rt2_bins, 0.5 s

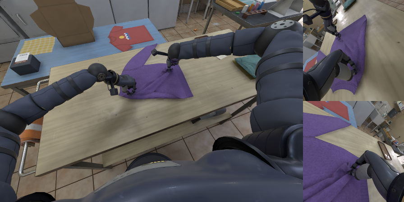R 629 -272 884, 0 0 -100, 91 -41 0, 0, tips 15 37 125, 17 51 126, 6 45 63, -10 43 56, -22 42 51. L 507 -4 880, 0 0 -100, -29 96 0, 0, tips 16 -39 123, 17 -53 124, 7 -45 62, -10 -43 56, -22 -42 51. Base. Head -15 58. Camera 117 -18 1394, 51 -14 -85, -26 -97 0

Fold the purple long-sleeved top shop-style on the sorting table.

0 117 143 165 128 127 141 254 128 128 128 128 128 128 128 128 128 128 128 128 128 128 128 119 138 142 130 129 166 255 128 128 128 128 128 128 128 128 128 128 128 128 128 128 128 128 128 128 128 128
